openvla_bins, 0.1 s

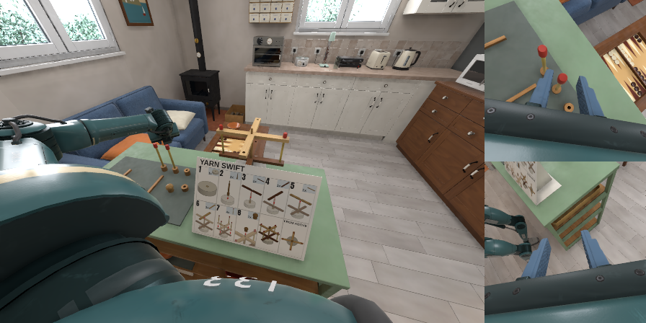R 599 159 239, -54 19 82, 69 -47 56, 48. L -352 -98 740, -37 20 91, 85 -34 41, 36. Base. Head 34 40. Camera 622, 0 -77 -64

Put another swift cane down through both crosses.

128 128 128 128 128 128 110 126 131 133 128 128 128 84 128 128 128 128 128
